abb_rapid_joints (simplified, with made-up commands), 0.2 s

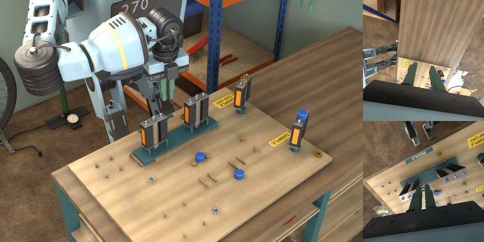R joints 89 38 -79 123 83 -98 -85, 359 -134 1016, 0 0 -100, 20 98 0, 9. L joints 102 53 -64 104 96 -114 -37, 436 298 1176, 0 0 -100, 100 1 0, 32. Torso joints 500. Base. Camera 1187 -723 1762, -61 47 -64, 61 79 0
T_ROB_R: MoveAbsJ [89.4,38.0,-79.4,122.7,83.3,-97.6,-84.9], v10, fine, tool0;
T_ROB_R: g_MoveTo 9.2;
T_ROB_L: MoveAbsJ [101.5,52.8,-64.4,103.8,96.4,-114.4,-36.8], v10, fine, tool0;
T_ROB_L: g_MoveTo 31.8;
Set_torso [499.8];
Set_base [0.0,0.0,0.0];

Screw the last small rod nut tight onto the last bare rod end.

T_ROB_R: MoveAbsJ [90.7,31.7,-80.4,119.2,83.5,-97.7,-108.5], v200, fine, tool0;
T_ROB_R: g_MoveTo 0.3;
Set_base [0.0,-0.1,0.0];
